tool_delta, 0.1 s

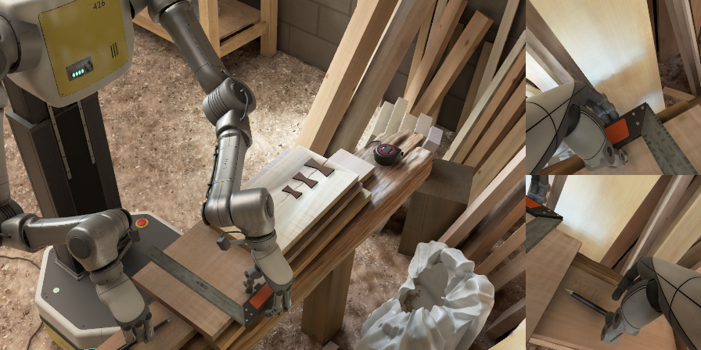R -250 1088 694, 0 100 0, 61 0 -79, 11, tips 17 32 122, 18 70 124, 7 47 80, -11 43 71. L 2 1090 777, -28 96 5, -76 -25 60, 51, tips 13 -17 134, 25 -84 135, 7 -85 135, -11 -44 71. Base. Camera 1893, 1 68 74, 100 -1 0

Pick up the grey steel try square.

R500500500500500500499t500501499i500500500m500500500r500500500 L500500500500500500491t501493500i500504500m500505500r500500500 B500500500
